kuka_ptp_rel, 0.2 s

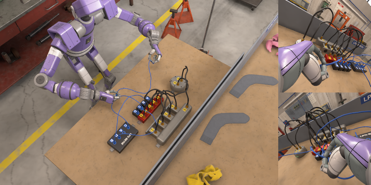R joints 48 68 -32 107 103 -28 33, 522 -199 150, 7 87 -49, 100 -9 0, 0, tips 17 38 106, 19 53 108, 7 45 63, -10 43 56. L joints 39 46 -14 109 80 -43 43, 529 144 145, 7 -89 -44, -100 -8 0, 0, tips 17 -39 105, 20 -54 108, 6 -45 63, -10 -43 56. Torso joints 444. Base. Camera 1277 -829 1639, -37 41 -84, 77 64 -3

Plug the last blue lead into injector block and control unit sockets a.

R: PTP_REL {A1 -3.62, A2 -0.42, A3 5.03, A4 -3.53, A5 9.25, A6 -3.23, A7 -9.57}
L: PTP_REL {A1 0.52, A2 -1.40, A3 -0.69, A4 -0.51, A5 0.76, A6 0.29, A7 -0.69}
L: GRIP(0.6)
